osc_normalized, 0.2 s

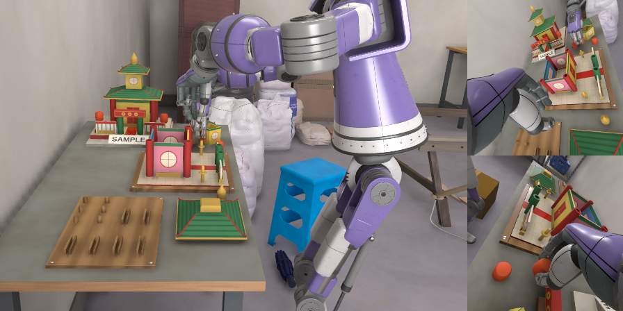R 441 -293 842, 0 0 -100, 9 100 0, 22, tips 15 29 124, 23 66 125, 6 66 126, -10 41 60. L 393 169 1027, 0 -1 -100, -64 77 0, 19, tips 15 -30 124, 23 -64 125, 7 -64 125, -10 -40 66. Base. Camera 205 1343 1346, 7 -94 -33, -99 -9 5

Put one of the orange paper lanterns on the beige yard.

[-0.024, 0.143, 0.208, 0.000, 0.000, 0.000, 0.85, 0.000, 0.000, 0.000, 0.000, 0.000, 0.000, 0.000, 0.000, 0.000, 0.000, 0.003, -0.008, 0.000, 0.000, 0.000, 0.000, 0.000, 0.000, 0.59, 0.000, 0.000, 0.000, 0.000, 0.000, 0.000, 0.000, 0.000, 0.000, 0.000, 0.000, 0.000, 0.000, 0.000, 0.000]
